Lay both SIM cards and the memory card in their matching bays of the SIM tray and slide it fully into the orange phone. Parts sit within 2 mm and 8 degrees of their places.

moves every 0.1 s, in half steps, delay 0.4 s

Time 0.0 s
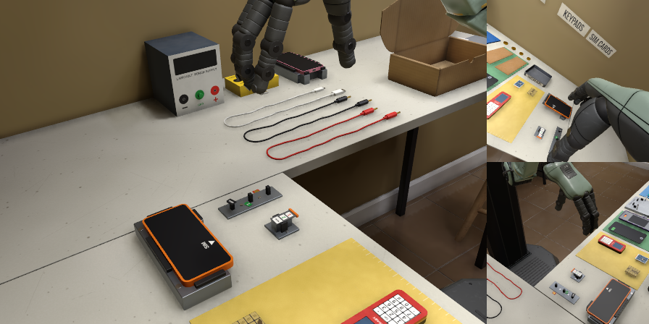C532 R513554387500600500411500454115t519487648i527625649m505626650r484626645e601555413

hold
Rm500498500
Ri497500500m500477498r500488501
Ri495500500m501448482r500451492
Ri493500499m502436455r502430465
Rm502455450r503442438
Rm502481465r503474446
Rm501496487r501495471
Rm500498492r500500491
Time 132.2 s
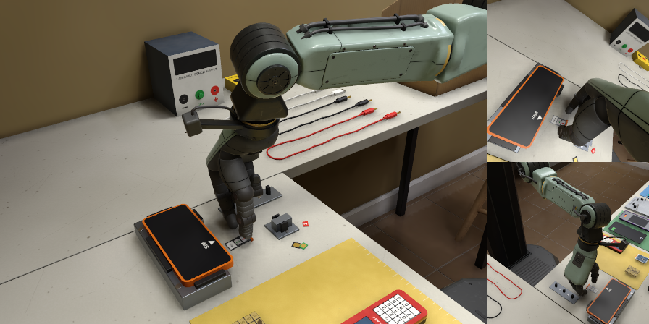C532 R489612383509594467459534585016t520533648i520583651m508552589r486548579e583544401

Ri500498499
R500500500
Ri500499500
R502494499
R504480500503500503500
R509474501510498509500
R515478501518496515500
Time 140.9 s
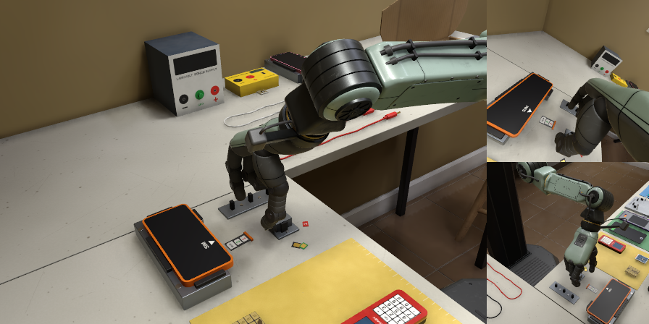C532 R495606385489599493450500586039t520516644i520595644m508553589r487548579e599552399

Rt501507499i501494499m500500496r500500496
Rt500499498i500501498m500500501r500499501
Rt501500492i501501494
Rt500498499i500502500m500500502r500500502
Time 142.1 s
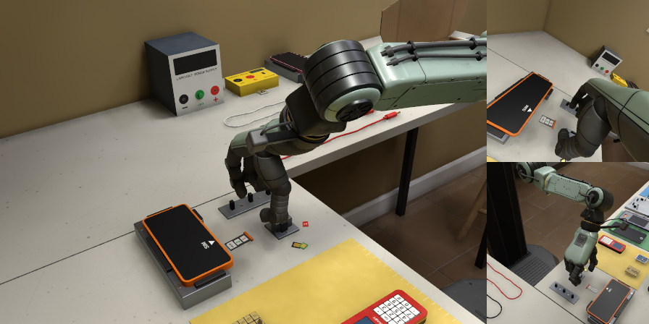C532 R495606384489599493450500586033t521521634i521592636m508552589r487549579e599552399

Rt500499500i500501500m500500501r500500501
Rt500501499i500499499m500499500r500500499
Rt501501498i500499498m500500501r500500499
Rt500500499i500500499m500500499
Rt500502499i500499499m500500498r500500499
Rt500501499i500498500m500500501r500500501
Rt501503499i501497499m500500501
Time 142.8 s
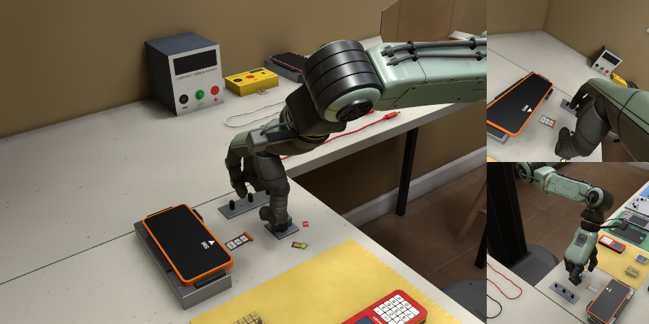C532 R495606384489599493450500586028t521523631i522589632m508552589r487549579e599552399

R500502500t501501499i500499499
Rt501503499i501498499m500500499r500500499
Rt500501500i500499500m500501500r500500501
Rt500503500i500497500m500500501
R500504500t500501500i500498500m500500499r500500499
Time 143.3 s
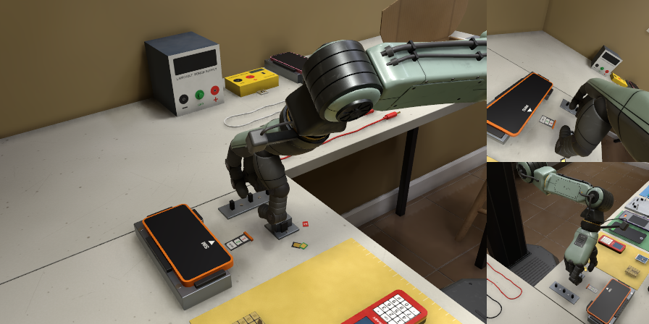C532 R495606384489599493450500586025t522526629i522587631m508552589r487548579e599552399

R500510500i500499500m500499500r500500499
R500516500t500503500i500497500r500499500
R500522500t500504500i500496500m500500501r500500501
R500522500t500504500i500496500
R500512500t500503500i500497500
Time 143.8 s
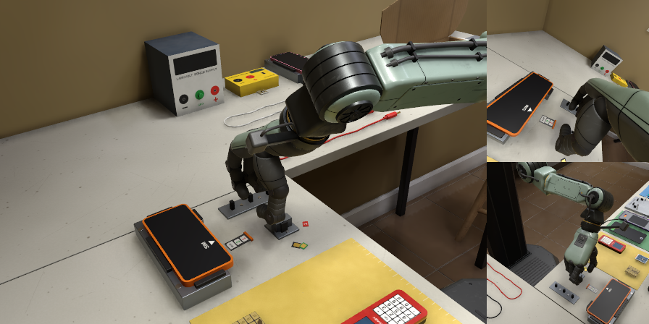C532 R495607384489599493450500586021t522529629i523584630m508553590r487548580e599552399

Rt500502500
Rt500499500i500500501
Rt500500499i500497499m500500499r500500499
Rt500499500i500499500m500501500r500500499
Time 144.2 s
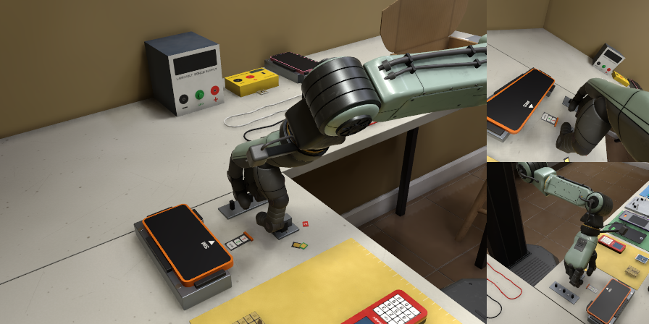C532 R495611384489599494450500586015t522532629i523580630m508552590r487548580e599552399

Rt500501500m500501500
Rt500503499i500497499m500500498r500500499
Rt500500501i500500501m500499500r500500501
Rt500501500i500501500m500500501
hold
R492508495
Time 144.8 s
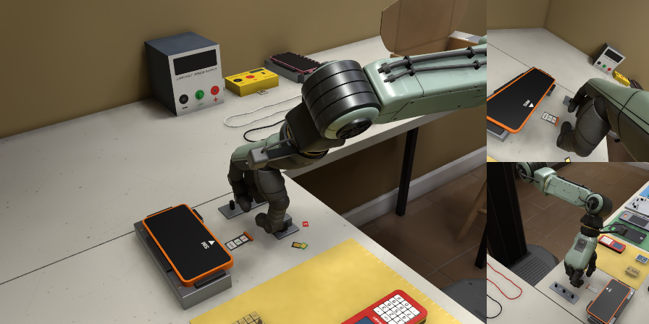C532 R495612384489599493450500586013t522533628i523578630m508553589r487548579e599552399

R483516489
R479518489
R481520490
R489520493
R497520497
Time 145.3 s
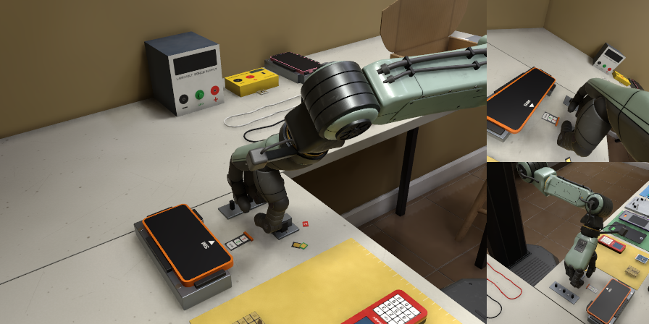C532 R494612384489599493450500586011t522535628i523578630m508553590r487548580e598552399

R499516498
R497512499
hold
hold
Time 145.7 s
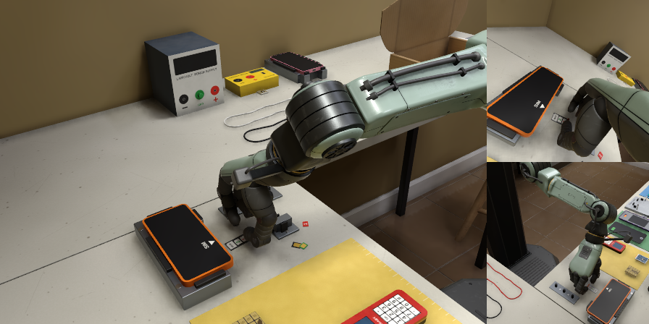C532 R491617382489599494450500586011t522535628i523578630m508553590r487548580e594549397

hold
Rt500501501i500499501
Rt500504501i500496501
Ri500495500
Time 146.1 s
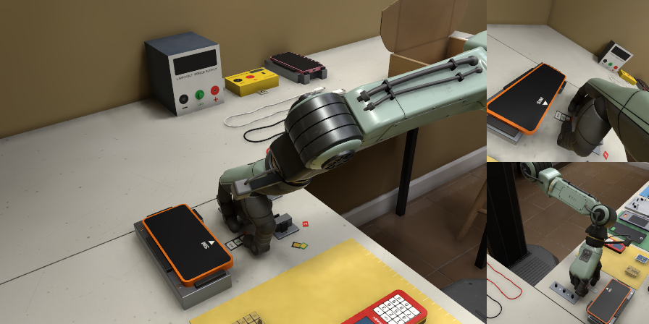C532 R490620382489599494450500586011t522535628i523578630m508553590r487548580e593549396

Rt500503500i501495500
Ri501495500
Rt500501500i501495500
Rt500501500i500495500
Rt500499500i500499500
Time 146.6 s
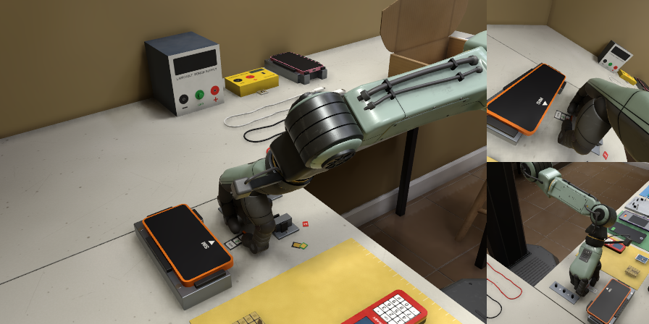C532 R490619382489599493450500586006t522539629i524574631m508553590r487548580e593549396

Rt500499499i500500499m500500499r500500499
Rm500500498r500500498
Rt500501500i500498500
Rm500500498r500500498
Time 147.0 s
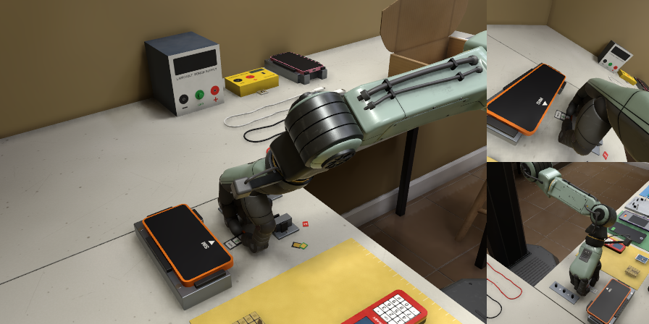C532 R490619382489599493450500586003t522539629i524570631m508553590r487548580e593549396

hold
hold
R500496500i500499499
R502488499
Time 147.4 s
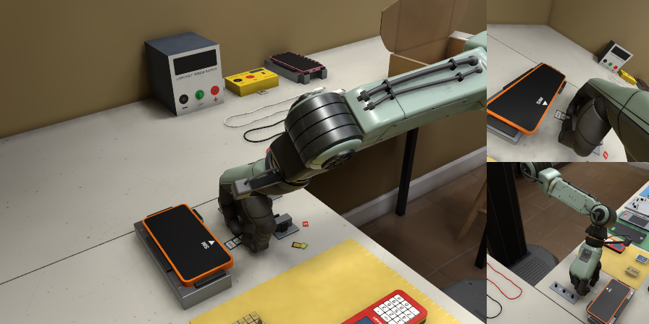C532 R490620382489599493450500586004t522539628i524570631m508553588r487548578e593549396

R500476500
R500470500
R500470500
R500476500
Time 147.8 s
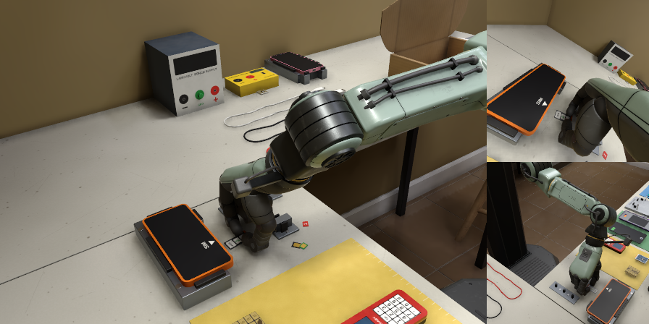C532 R490619382489599494450500586004t522539629i524569631m508553587r487548577e593549396

R500486500
R500494500
hold
R500500500
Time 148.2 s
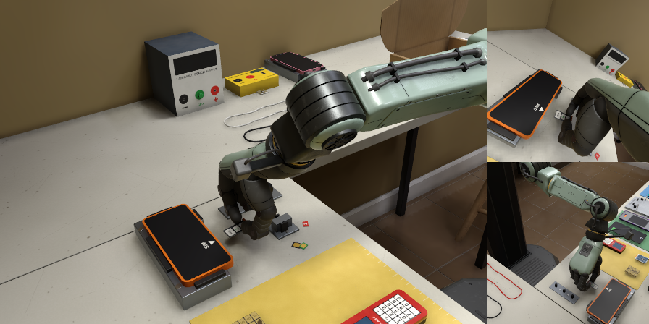C532 R490613382489599493450500586004t522538629i524569631m508553587r487548577e594549397

hold
hold
hold
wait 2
R517498506
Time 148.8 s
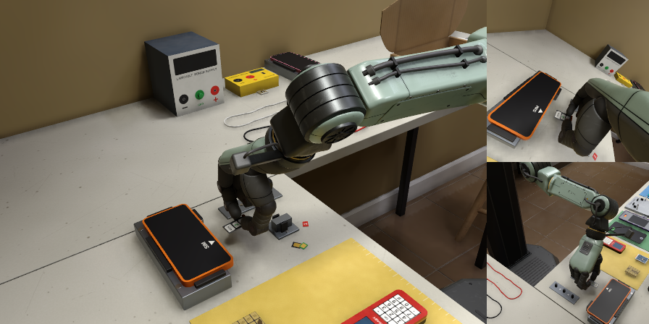C532 R490611382489599493450500586004t522538629i524569631m508553587r487548577e594550397

R535498515
R546500520500502500500
R546500520498504501500
R543504518498506501500
R540506517499508498500
R537506514499508498500
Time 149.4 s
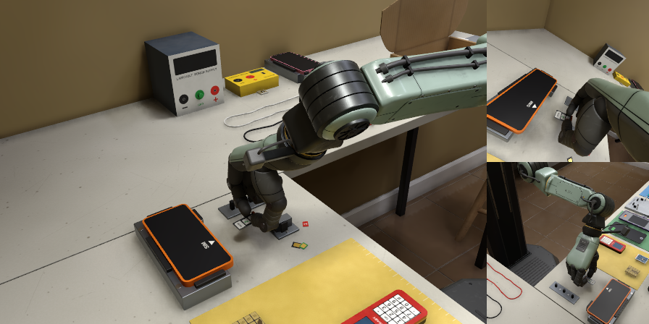C532 R495611384489599493450500586004t522538629i524569630m508553587r487548577e598552399

R533506514497506499500
R518506508497504499500
R505502502
hold
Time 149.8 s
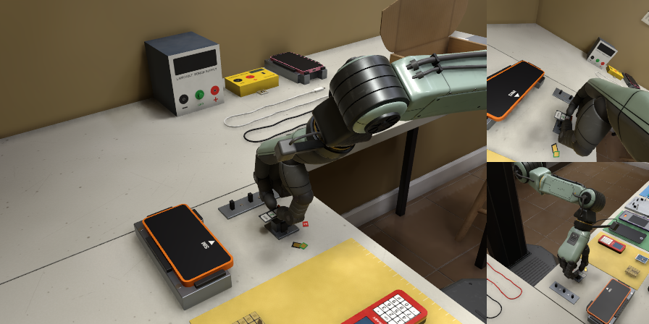C532 R505612388489599493454501589004t522538629i524569630m508553587r487548577e607556402

hold
hold
hold
hold
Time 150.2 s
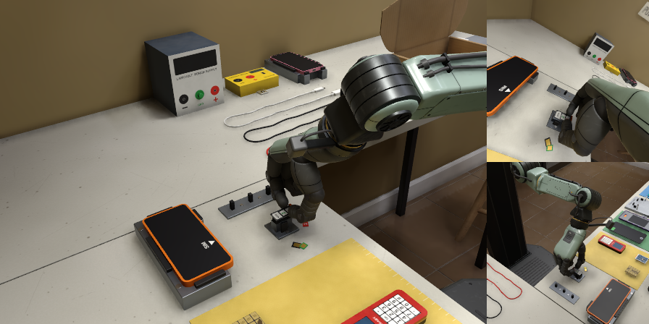C532 R509613389489599492456503590004t522538629i524569630m508553587r487548577e610557404

hold
hold
R500506500
R498510501501500497500
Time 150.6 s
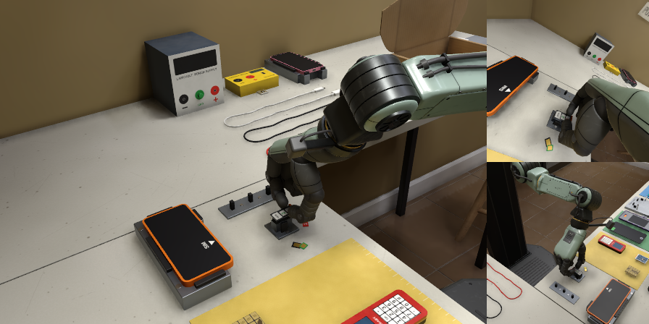C532 R509613389489599492456503590004t522538629i524569630m508553587r487548577e610557404

hold
hold
hold
R502502499
R502504499
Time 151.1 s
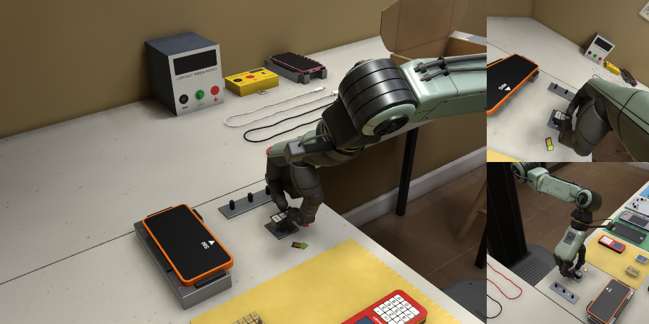C532 R508614389490599492456503590004t522538629i524569630m508553587r487548577e610557404

hold
hold
hold
hold
Rt500501500i500500501
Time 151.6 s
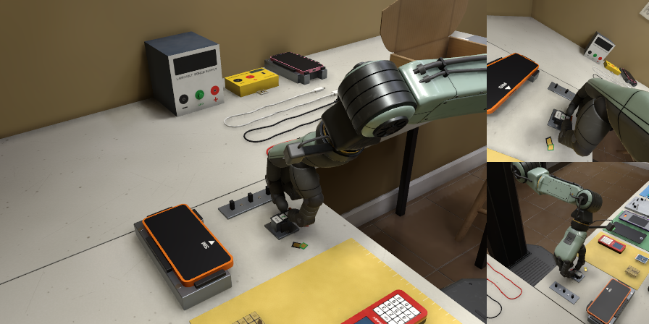C532 R509614389490599492456503590004t522538629i524569630m508553587r487548577e609557404

Rt500499500i500501500
hold
Rt500498500i500502499
Rt500496500i499506500m500500501r500500501
Rt500495500i499508500m500500502r500500502
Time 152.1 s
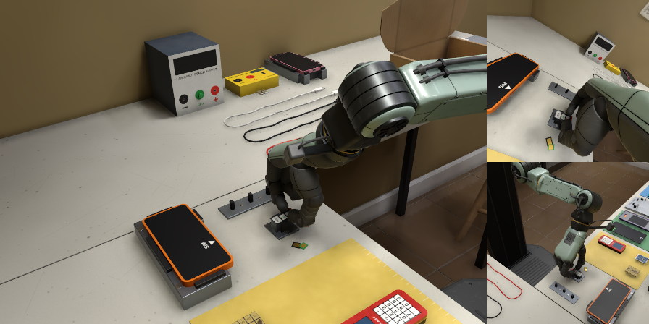C532 R508615389490599492456503590004t522538629i524569630m508553587r487548577e609557404

Rt500498499
hold
Rt500501500m500500501r500500501
hold
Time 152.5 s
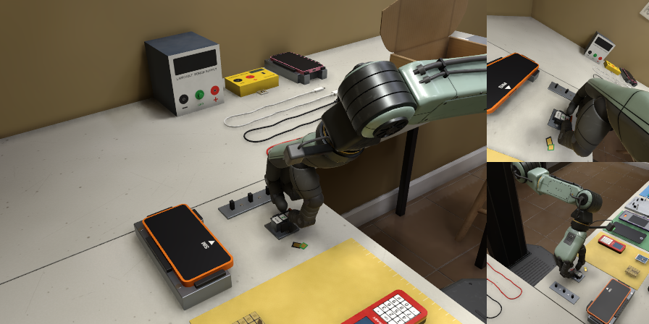C532 R508615389490599492456503590007t522536629i524572630m508553587r487548577e609557404

hold
R500492500
R503484501
R514480508
R524478513
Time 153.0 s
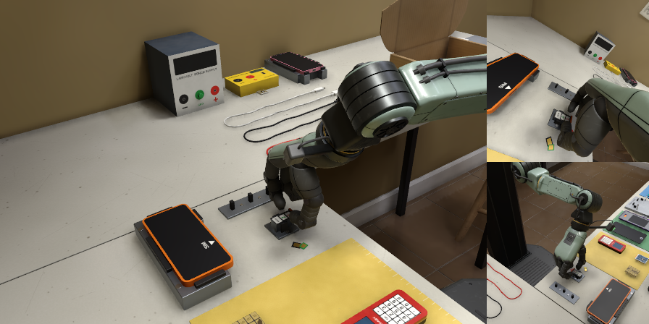C532 R508615389490599492456503590012t522535629i523578630m508553589r487548580e609557404

R524480513
R519484510
R510492505
hold
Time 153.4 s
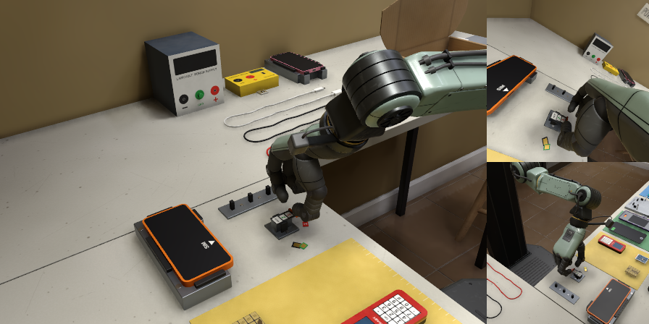C532 R510611390490599492456503590012t522535629i523578630m508553589r487548580e611558404

hold
R500500500
hold
hold
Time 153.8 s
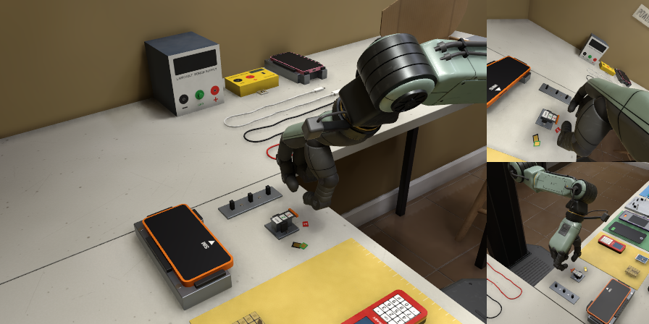C532 R514608391490599492456503590012t522535629i523578630m508553589r487548580e615559406

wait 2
R503502497501512502500t500501500i500499500
R507506495501522502500m500500499r500500499
R508508493501526502500m500499500r500500501
R510508492503530503500r500500499
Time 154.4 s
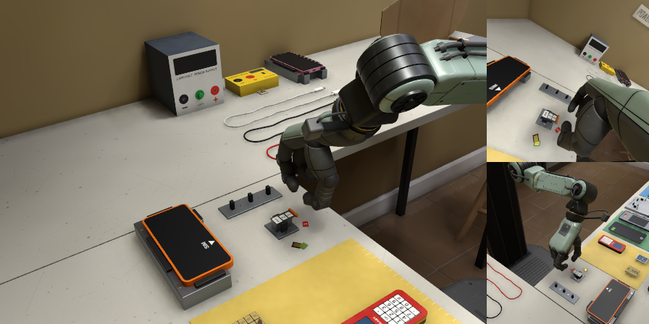C532 R514608391490599492456503590012t522535629i523578630m508553589r487548580e615559406

R511508494503532503500m500500499
R511508494501530502500t500502500i500497500m500501500r500500501
R510508492502530499500t500500499i500499500r500500501
R508506493503530501500m500500499r500500499
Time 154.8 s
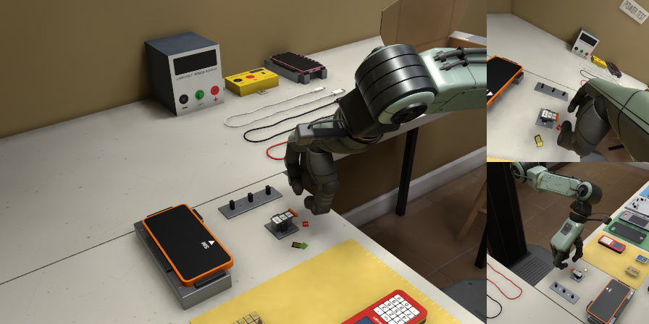C532 R515610390487599495472501596011t522535629i523577630m508552589r487548580e612558404

R507506495503526501500t500502500i500498500m500500501r500500499
R507506495500520500500t500500501i500499500m500499500
R503502497500512500500t500500501m500500499r500500499
Rt500501500i500499500m500500501r500500501
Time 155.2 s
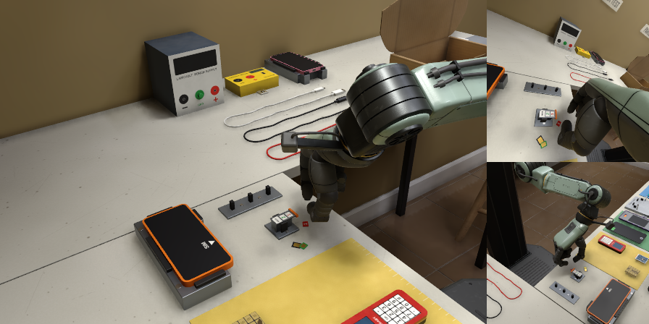C532 R517611389485599500496499600009t522536628i524576630m508553589r487548580e608556400

Rt500500499m499500500r500500501
Rm500500499r500500499
Rt500502500m500500501r500500501
Rt500501500m501500500r500500499
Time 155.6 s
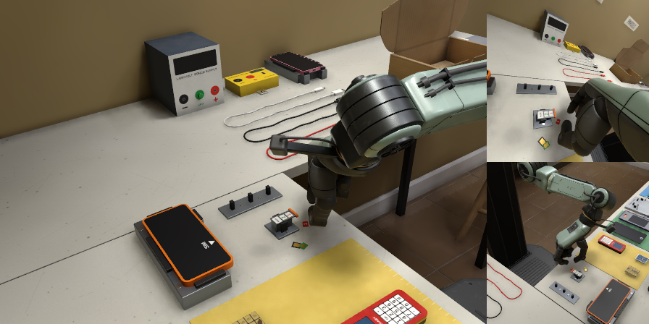C532 R518612388484599503509498600008t522537629i524575630m508552588r487548578e604554398

Rm500500499
Rm500500501r500500501
Rt500501500r500500501
R500502500
R492506501
R484512502
R484520502
R492524501
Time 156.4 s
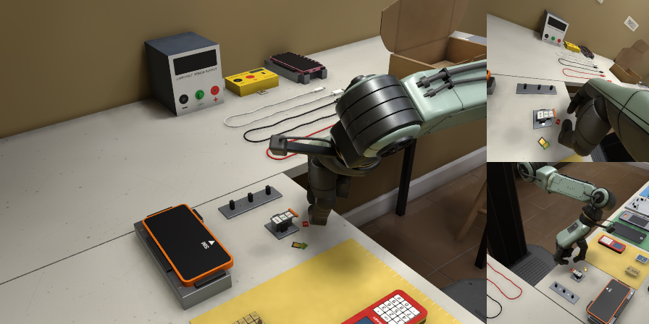C532 R518612388484599503509498600006t522538628i524574630m508552590r487548580e604554398

R498522501
R500518500
R500514500
R500510500
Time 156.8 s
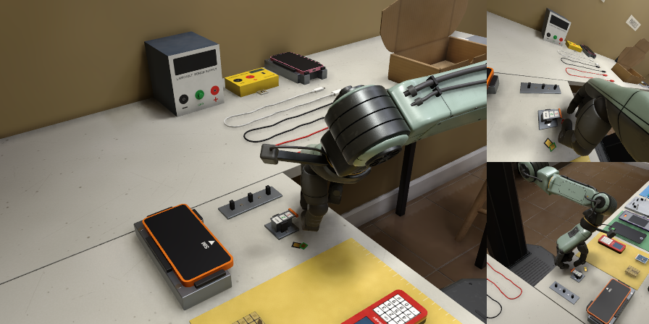C532 R515616389485599503509498600005t522539628i524574630m508552590r487548580e601553397

R500506500
hold
Rt500499501
hold
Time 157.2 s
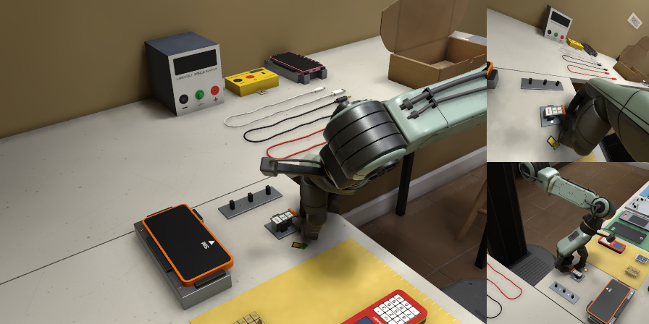C532 R515620389485599503509498600005t522539628i524574630m508552590r487548580e601553397

Rt500500501i500499500
Rt500503501i501495500
Rt500504501
Ri501495500
Rt500503500i500495500
Rt500498500i499500500
Rt500500499i500498498m500500498r500500498
Rm500500496r500500497
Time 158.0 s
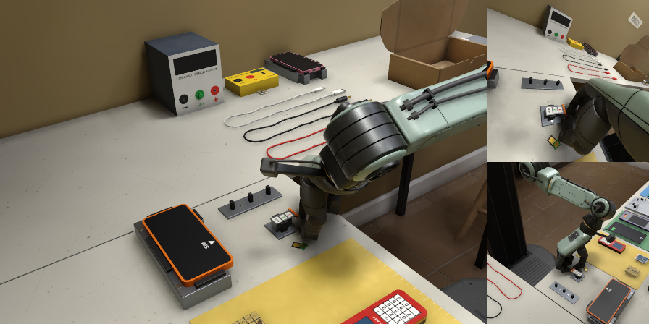C532 R515620389484599503509498600000t522542628i525570630m508552590r487548580e601553397

Rt500502500i500498499r500500496
Rm500500496r500500497
hold
Rm500500497r500501498
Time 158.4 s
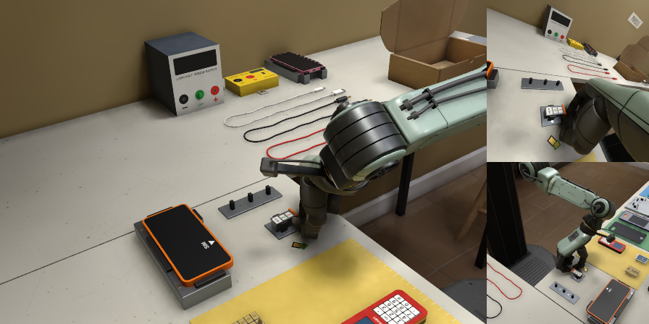C532 R515620389484599503509498600000t522542628i524568630m508552590r487548579e601553397

hold
hold
R500494500t500501500i500498500
R500484500m500500501
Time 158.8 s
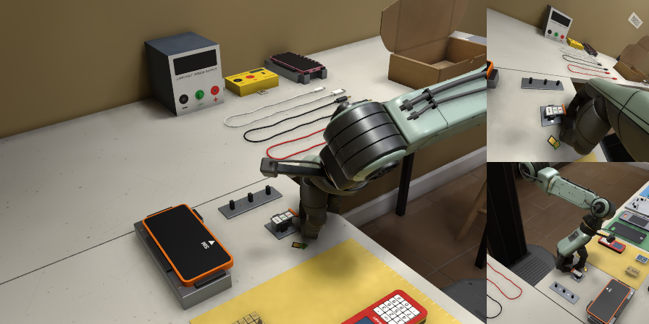C532 R515620389484599503509498600000t522542628i524569630m508552584r487548575e601553397

R500472500r500500501
R501462502500496500500t500501500i500499499m500500502
R499466503500484500500r500500502
R496478506500472500500
R494486507500466500500m500500501
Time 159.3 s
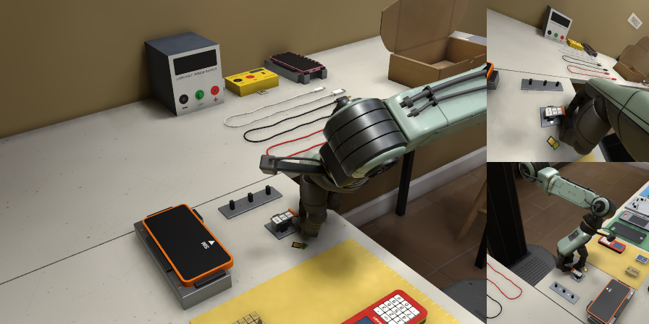C532 R515618389484599503508498600000t522542628i524568631m508552583r487549574e601553397

R494490507500464500500
R494492507500464500500r500499501
R494492507501464502500m500500501
R495494504501468502500
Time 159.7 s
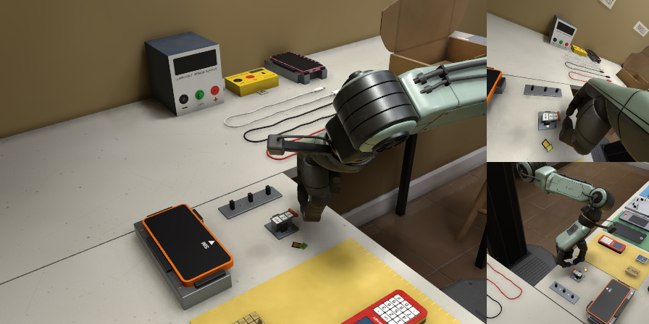C532 R515611389484599501497499600000t522542629i524568630m508552585r487549575e605555399

R497496503500474500500
R497496503500486500500
hold
hold
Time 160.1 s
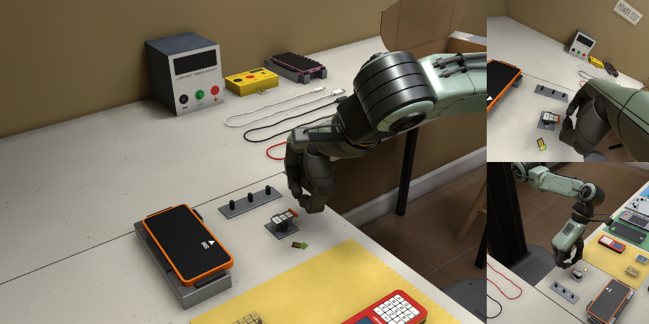C532 R513609391485599497469499595000t522542629i524568630m508552585r487549576e612558404

hold
hold
hold
hold
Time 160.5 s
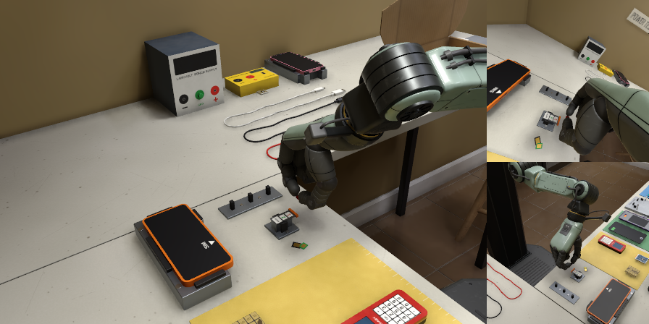C532 R513608391486599495458498591000t522542629i524568630m508552586r487548577e615559406

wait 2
R489508493500498500500
R478516487
R479522489500498500500
R486522492
R494512496
hold
